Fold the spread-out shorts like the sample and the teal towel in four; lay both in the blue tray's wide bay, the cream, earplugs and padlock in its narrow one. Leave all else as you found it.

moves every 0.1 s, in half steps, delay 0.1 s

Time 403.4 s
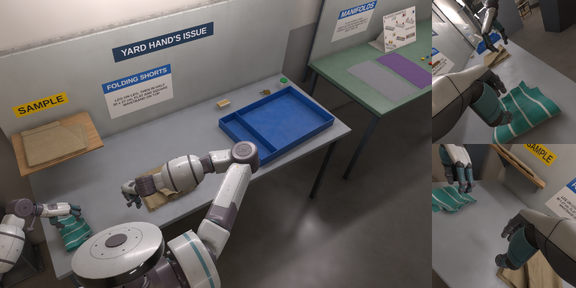C547 R408845477499600500428499570049t521523653i530593655m506593655e539765479 L331857453511599507415513449053t521479653i530405655m506405655e291826331

L459500462515500472500t500501500i500499500m500499500
L473504476512500478500t500503500i500497500m500497500
L488508490509500483500i500498500e505512476
L494514497508500488500
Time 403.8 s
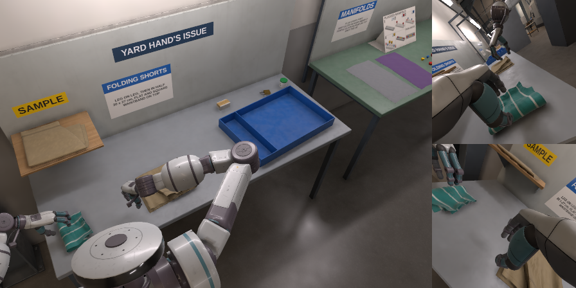C547 R408845477499600500428499570049t521523653i530593655m506593655e539765479 L323856445528594517419533451059t521482653i530402655m506402655e292830318

L499518499505500490500
L499524499505500490500t501501500i500499500m500499500
L499526499503500492500
L497528497505500493500
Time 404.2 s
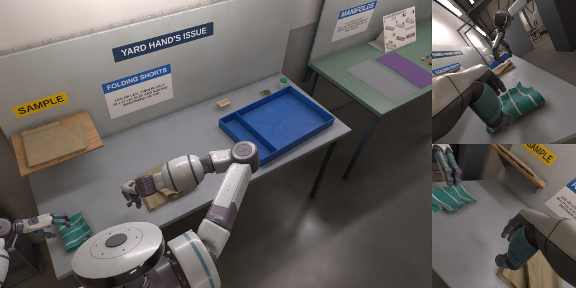C547 R408845477499600500428499570049t521523653i530593655m506593655e539765479 L323859445536591521422542453062t521483653i530401655m506400655e293833316

L499526499505500493500t500501500i500499500
L497524500503500494500
L499524501503500494500
L500514500
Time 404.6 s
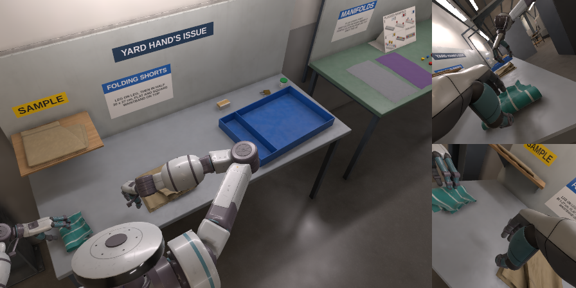C547 R408845477499600500428499570049t521523653i530593655m506593655e539765479 L323864445540588524424547454064t521484653i530400655m506400655e295836315

hold
hold
hold
L506502503495500507500t500499500m500501500
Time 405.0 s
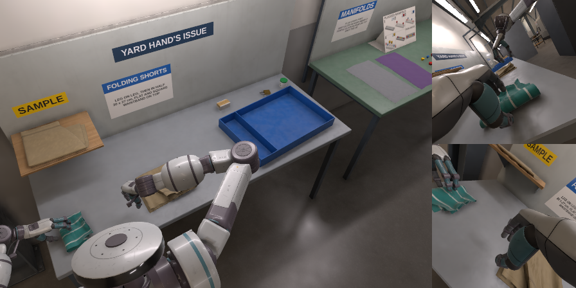C547 R408845477499600500428499570049t521523653i530593655m506593655e539765479 L323866445542588525425548455064t521484653i530399655m506400655e296838314

L510504507492500512500i500502500
L514504509491500517500t500496500
L514504509489500518500t500499500i500501500m500501500e488478514
L515506508489500518500t500497500i500501500m500502499e488478514
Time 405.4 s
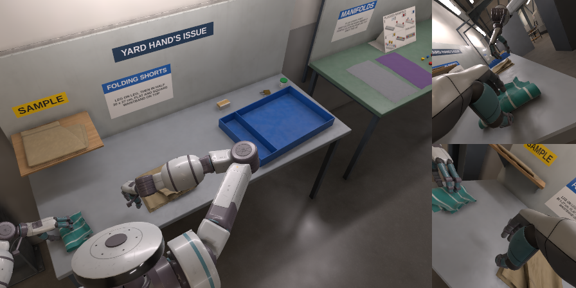C547 R408845477499600500428499570049t521523653i530593655m506593655e539765479 L324867446534592520421540453061t522482653i530401655m506401655e295836316

L512504508491500517500t500499500i500502500m500502500
L508504503i500501500m500501500
Lt500493500i500505500m500502500
L497502497503500497500t500499500i500501500
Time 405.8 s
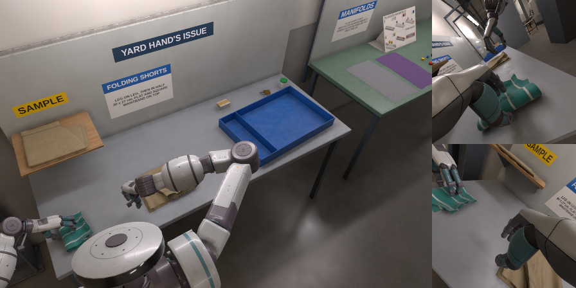C547 R408845477499600500428499570049t521523653i530593655m506593655e539765479 L326868447525596515418529451058t522481653i530402655m506402655e293832319

Lt500497500i500504500m500505500
L496502498502500496500t500497500i500505500m500505500
L497502500502500496500m500505500
L499504499502500496500t500496500i500505500m500505500
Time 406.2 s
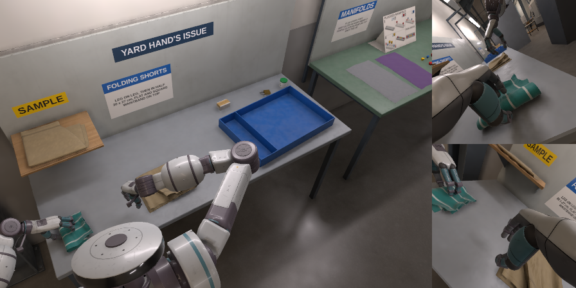C547 R408845477499600500428499570049t521523653i530593655m506593655e539765479 L326868446527595516419532451049t522477653i530408655m506407654e294833318

L499502499t500495500i500505500m500505500
L499502499501500499500t500497500i500505500m500505500
L497502500503500497500t500496500i500505500m500505500
L499504499502500496500t499496500i500505500m500505500
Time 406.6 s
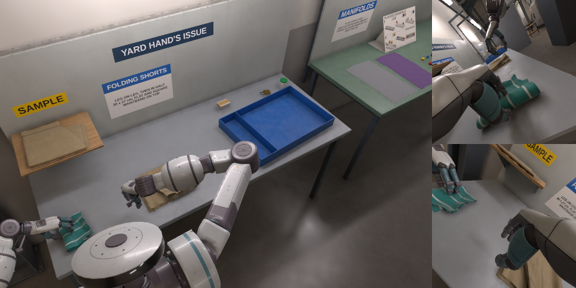C547 R408845477499600500428499570049t521523653i530593655m506593655e539765479 L325869446529594518419534452038t522472653i530414655m506413654e294834318

L499504499502500496500t499495500i500505500m500505500
L499504499t500493500i500505500m500505500
L499504499503500497500t500495500i500505500m500505500
L497504500503500497500i500505500m500505500
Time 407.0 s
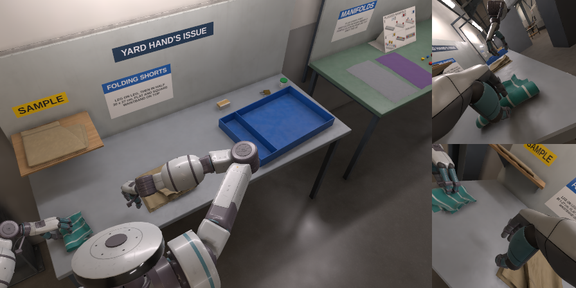C547 R408845477499600500428499570049t521523653i530593655m506593655e539765479 L325869446531593519420536452025t521466653i530420655m506420654e294835317

L497504500502500496500t500496500i500505500m500505500
L499504501502500496500t500493500i500505500m500505500
L500504500t500497500i500505500m500505500
L500504500503500497500t500496500i500505500m500505500
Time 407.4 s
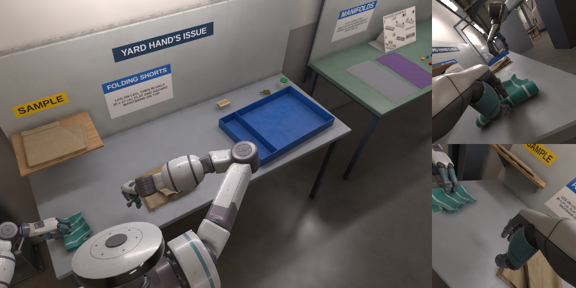C547 R408845477499600500428499570049t521523653i530593655m506593655e539765479 L325870446533592520421539453013t522459653i530426655m506426655e295836316

L499504499t500497500i500506500m500505500
Li500506500m500505500
Lt500496501i500507500m500506500
Lt500496500i500507499m500506499
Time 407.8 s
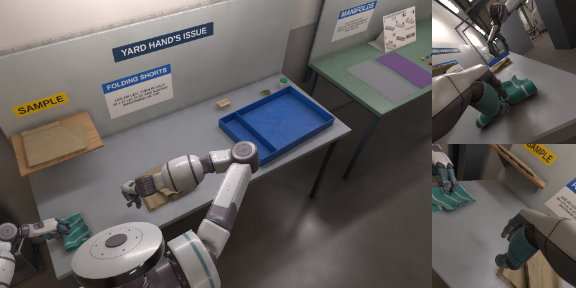C547 R408845477499600500428499570049t521523653i530593655m506593655e539765479 L325870446534592521421540453005t522456653i530431655m506431655e295836316

Lt500495500i500508499m500506499
Lt500500499m500507499
Lt501485495i499512495m501505497
Lt503472490i498520492m501509495
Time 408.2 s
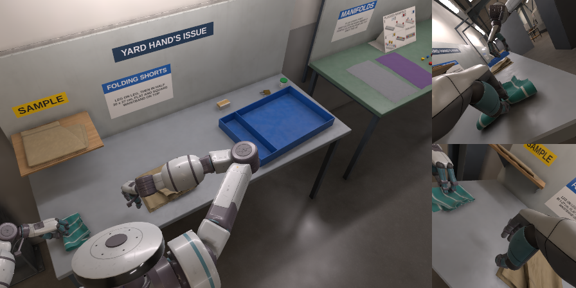C547 R408845477499600500428499570049t521523653i530593655m506593655e539765479 L325870446534592521421540453001t522457654i530435656m505435656e295836316

Lt504462484i498524488m501511493
hold
hold
hold
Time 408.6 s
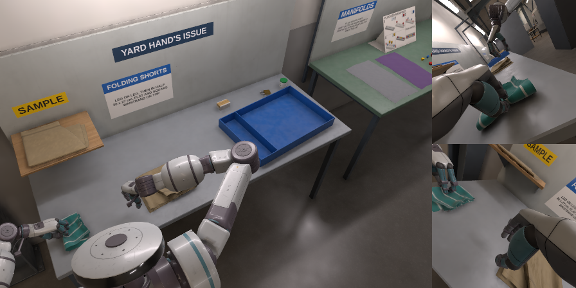C547 R408845477499600500428499570049t521523653i530593655m506593655e539765479 L325870446534592521421540453000t522454653i530435655m505435654e295836316

hold
L501494501500500497500
L501488501
L503480503502500496500i497524489
L506476503
L506474503503500494500
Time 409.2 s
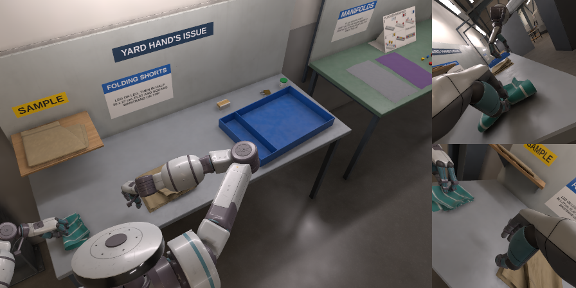C547 R408845477499600500428499570049t521523653i530593655m506593655e539765479 L325868446536591521422542453000t522454653i531436655m505436654e295836316

L506474503
L506474503503500494500
L506472503e496492501
L506474503503500494500e496492501
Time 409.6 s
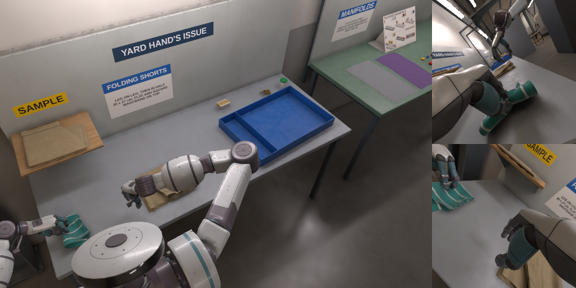C547 R408845477499600500428499570049t521523653i530593655m506593655e539765479 L326863447538590523423545454000t522454653i531436655m505436654e295836316

L506474503
L506480503502500496500
L503482503503500497500
L501490501
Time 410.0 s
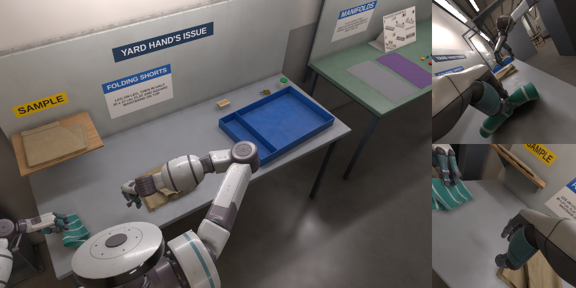C547 R408845477499600500428499570049t521523653i530593655m506593655e539765479 L327858447541588524425547454000t522454653i531436655m505436654e294835317

hold
hold
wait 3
R510494502t500501500i500499500m500499500 L504492502
R520488504500502500500 L507484505500500497500
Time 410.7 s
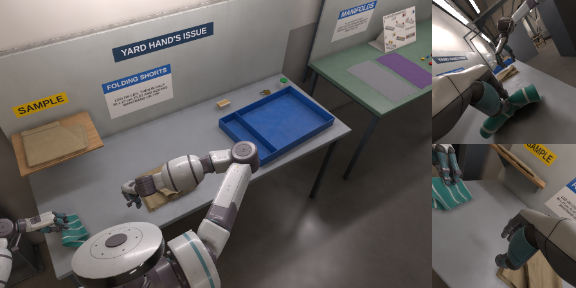C547 R408845477499600500428499570049t521523653i530593655m506593655e539765479 L328856448541588525425548455000t522454653i531436655m505436654e294835317

R528480504 L512476508502500496500
R532478506 L515474508502500496500
R534476507499502499500 L515470508502500496500
R537474507 L514466509502500496500
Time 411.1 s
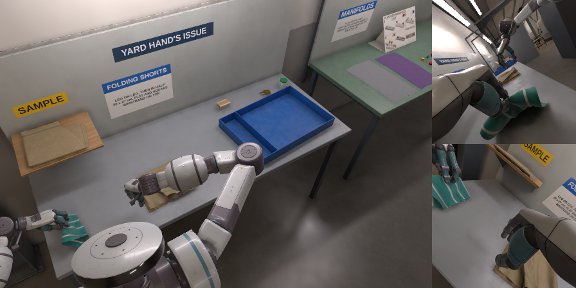C547 R413842478499600500429499570048t522524653i530592655m506592655e544765476 L330852449543586526426550455000t522454653i531436655m505436654e295835318

R539472507 L518464511503502494500
R542470507500502500500e548492469 L519462512503502494500
R545468508 L522458512503500494500e495492513
R545468508500502500500 L522454512
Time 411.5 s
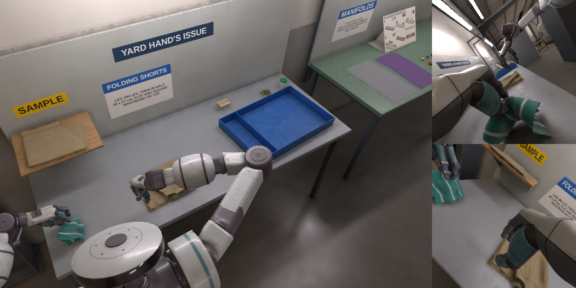C547 R421837479500600500430500571048t522524653i530592655m506592655e553764471 L333845451546585527427553457000t522454653i531436655m505436654e295835320

R546470509 L522452512503500497500
R545470510500502497500 L525454515
R544470509500504497500 L525452515
R542470507 L525452515500500497500
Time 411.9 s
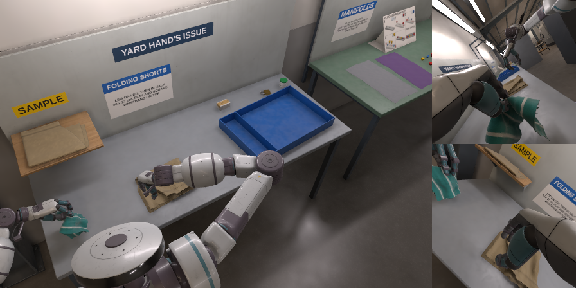C547 R430830481500600500431500572047t522524653i530592655m506592655e563765464 L338836454548583528428555457000t522454653i531436655m505436654e294833324

R542470507500502500500 L524454514
R541474506 L524456514
R537476507500502500500 L524458514501500499500e496484520
R531476507 L522460512
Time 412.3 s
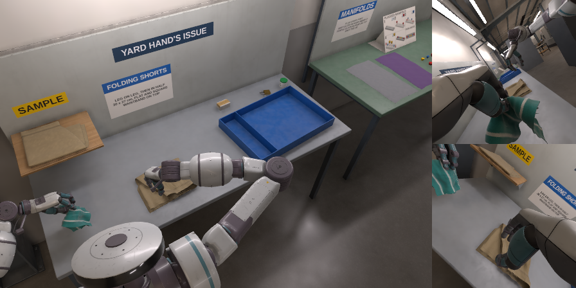C547 R438825482500600500432500573047t522524653i530592655m506592655e572767457 L343827457548583528429556457000t522454653i531436655m505436654e293831328

R528478507 L518466511
R524484505499502499500 L515472508
R515490502 L510480505
R506496500 L504492502
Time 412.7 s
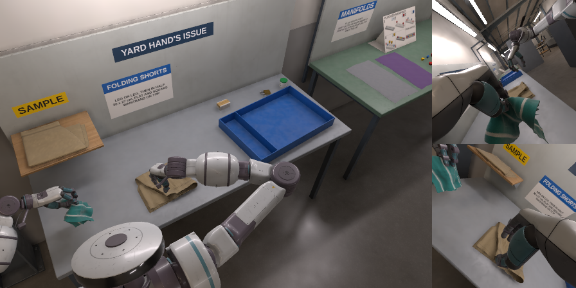C547 R444820484500600500433500574047t522524653i530592655m506592655e577769453 L346820459549583528429556457000t522454653i531436655m505436654e293828332

R500500500
hold
hold
hold
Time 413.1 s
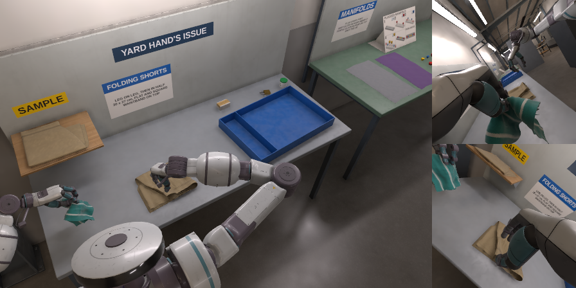C547 R445820484500600500433500574047t522524653i530592655m506592655e577769452 L347819459549583529429556457000t522454653i531436655m505436654e293828332

hold
hold
hold
hold
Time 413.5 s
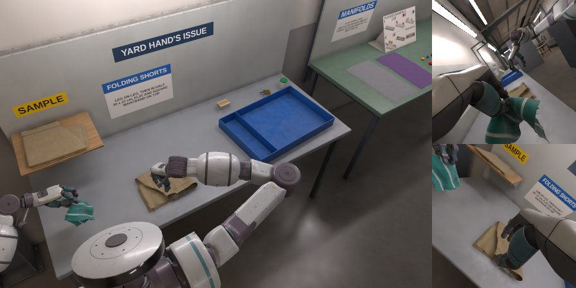C547 R445820484500600500433500574047t522524653i530592655m506592655e577769452 L347819459549582529429557457000t522454653i531436655m505436654e293828332

hold
hold
hold
hold
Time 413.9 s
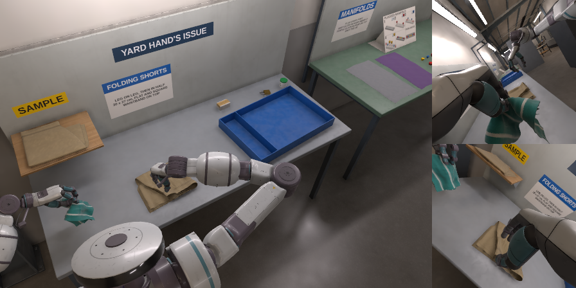C547 R445820484501600500433501574047t522524653i530592655m506592655e577769452 L347819459549582529429557457000t522454653i531436655m505436654e293828332

hold
B500499500
B500498500
B500497500
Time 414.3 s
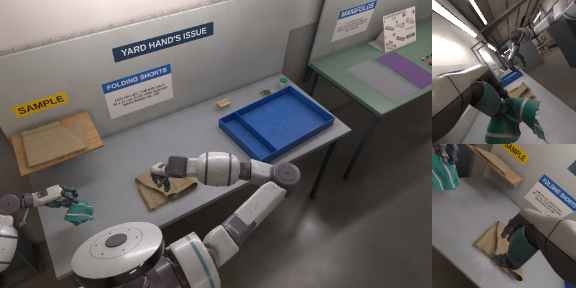C547 R445820484501600500433501574047t522524653i530592655m506592655e577769452 L347819459549582529429557457000t522454653i531436655m505436654e293828332

B500496500
B500494500
B500493500
B500492500
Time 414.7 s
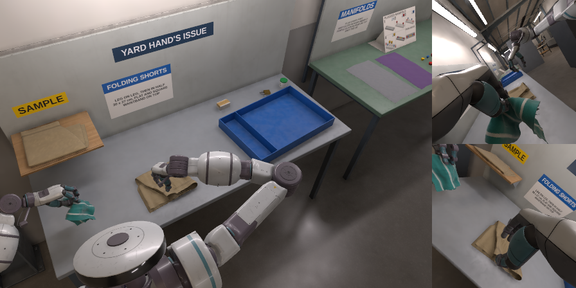C547 R446820484501600500433501574047t522524653i530592655m506592655e578769453 L348819460549582529429557457000t522454653i531436655m505436654e294828333

B500491500
B500490500
B500489501
B500488501
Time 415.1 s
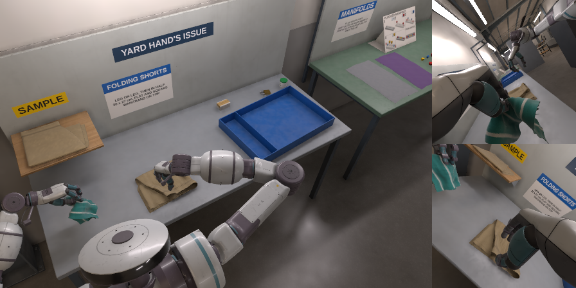C547 R449820486501600500433501574047t522524653i530592655m506592655e581769455 L351819462549582529429557457000t522454653i531436655m505436654e297828335

B501487501
B501486500
B500485500
B500484500
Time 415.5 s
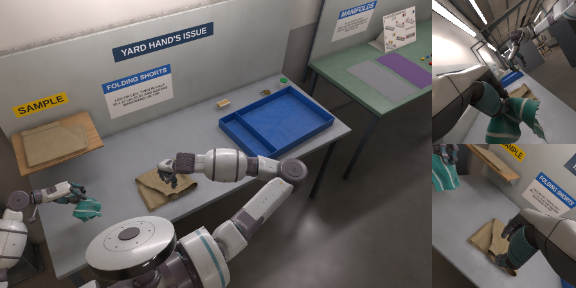C547 R453820489501600500433500574047t522524653i530592655m506592655e585769458 L355819464549582529429557457000t522454653i531436655m505436654e301828337

B500483500
B500482500
B500480501
B501479501
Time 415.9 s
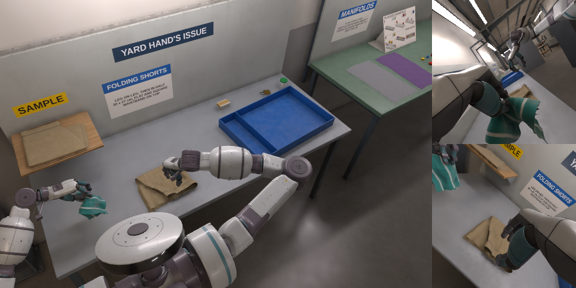C547 R459820493501600500433500574047t522524653i530592655m506592655e591769461 L361819468549582529429557457000t522454653i531436655m505436654e307828341

B501478501
B500478500
B500477500
B500476500
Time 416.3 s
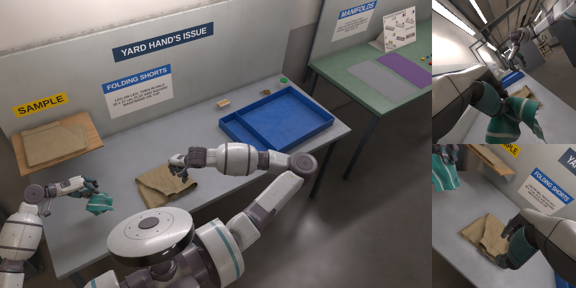C547 R466820497501600500433501574047t522524653i530592655m506592655e598769466 L368819472549582529430557457000t522454653i531436655m505436654e314828345

B500475501
B500474501
B501473501
B501472500
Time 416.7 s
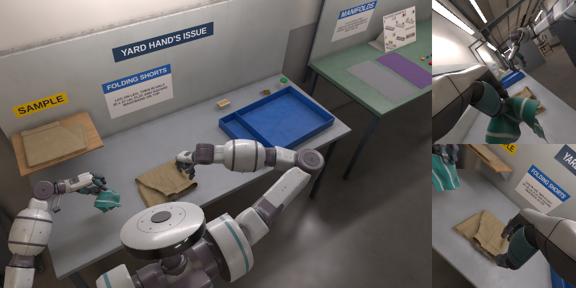C547 R474820502501600500432500574047t522524653i530592655m506592655e606769472 L376819477549582529430557457000t522454653i531436655m505436654e322828350

B501471501
B500470501
B500469501
B500469500
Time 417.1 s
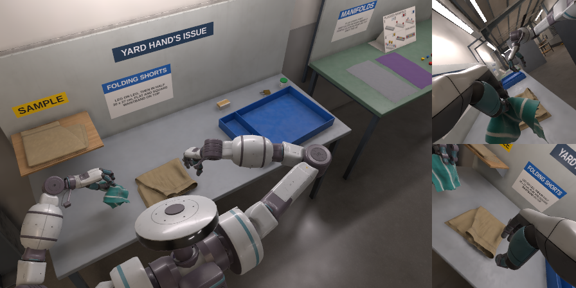C547 R483820509501600500432501574047t522524653i530592655m506592655e615769478 L385819483549582529430557457000t522454653i531436655m505436654e332828356

B501468500
B501467501
B501466501
B500466501
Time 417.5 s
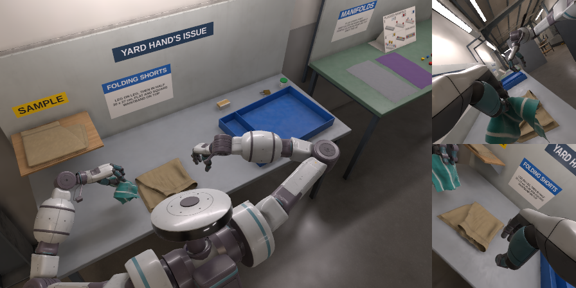C547 R494820515501600500432500574047t522524653i530592655m506592655e626769485 L396819490549582529430557457000t522454653i531436655m505436654e343828363

B500465501
B500464501
B501463501
B501463500
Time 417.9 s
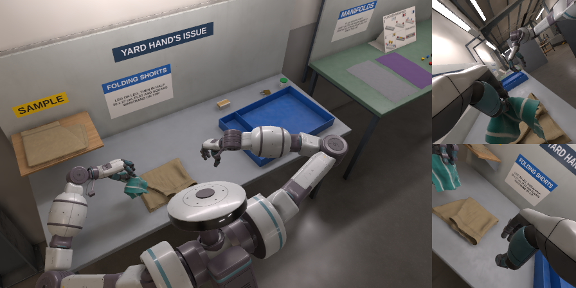C547 R505820523501600500432500573047t522524653i530592655m506592655e638769493 L407819497548582529430557457000t522454653i531436655m505436654e355828370

B501462501
B500462501
B500461501
B500460501
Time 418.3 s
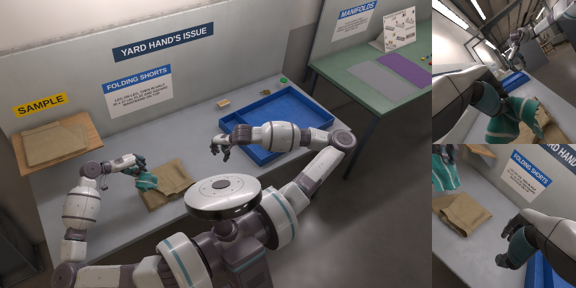C547 R517820531501600500432501573047t522524653i530592655m506592655e650769502 L420819505548582529430557456000t522454653i531436655m505436654e367828378

B501460501
B501459501
B501459501
B501458501
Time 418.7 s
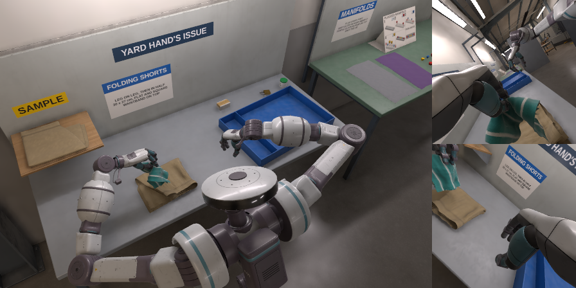C547 R530820540500600500432500573047t522524653i530592655m506592655e663769511 L433819514548582529430557456000t522454653i531436655m505436654e380828386

B501458501
B500458501
B500457501
B500457501
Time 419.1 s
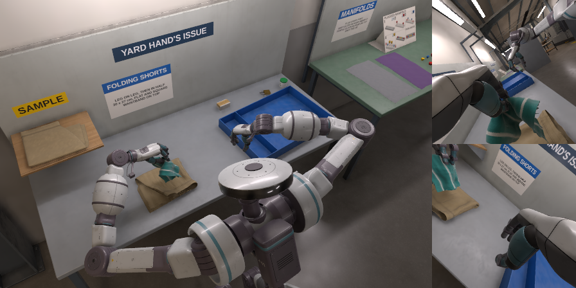C547 R544820549501600500431501573047t522524653i530592655m506592655e677769520 L446819523548582530430557456000t522454653i531436655m505436654e394828395

B501456501
B501456501
B501456501
B501456501
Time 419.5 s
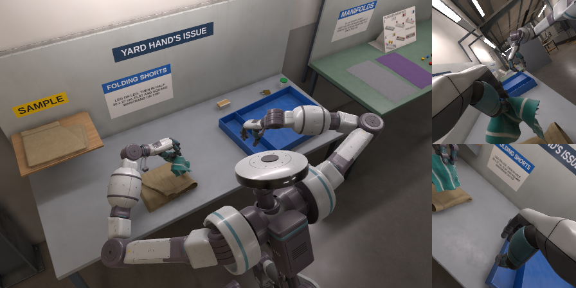C547 R558820558501600500431500573047t522524653i530592655m506592655e691769530 L461819532548582530430557456000t522454653i531436655m505436654e409828404

B501455501
B500455501
B500455501
B501455501
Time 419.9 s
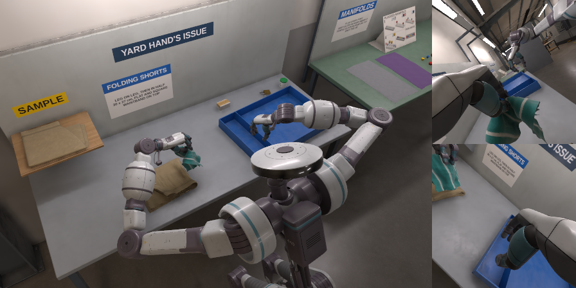C547 R572820568501600500431501572047t522524653i530592655m506592655e705769540 L475819541548582530430557456000t522454653i531436655m505436654e424828413

B501454501
B501454501
B500454501
B501454501
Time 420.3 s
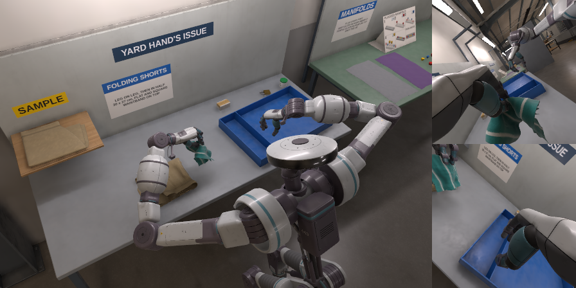C547 R587820578501600500431501572047t522524653i530592655m506592655e720769551 L490819551548582530431557455000t522454653i531436655m505436654e439828423

B501454501
B501455501
B500455501
B500455501
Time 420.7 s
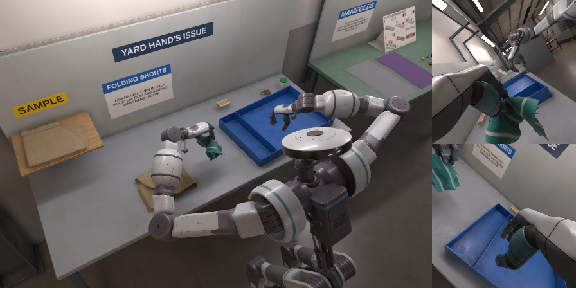C547 R602820589500600500431500572047t522524653i530592655m506592655e735769561 L505819561548583530431557455000t522454653i531436655m505436654e454828433

B501454501
B501454501
B501454501
B500455501
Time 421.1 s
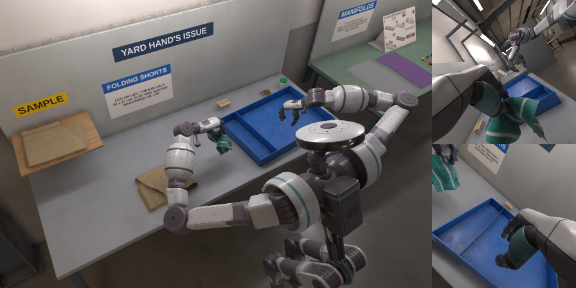C547 R616820598500600500430500572047t522524653i530592655m506592655e750769572 L520819571548582530431557455000t522454653i531436655m505436654e469828442

B501455501
B501456501
B501456501
B500456501
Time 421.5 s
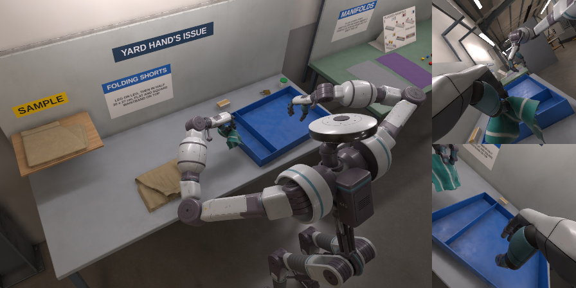C547 R631820609500600500430500572047t522524653i530592655m506592655e764769582 L534819580548582530431557455000t522454653i531436655m505436654e484828452

B500456501
B501456501
B501457501
B501457501
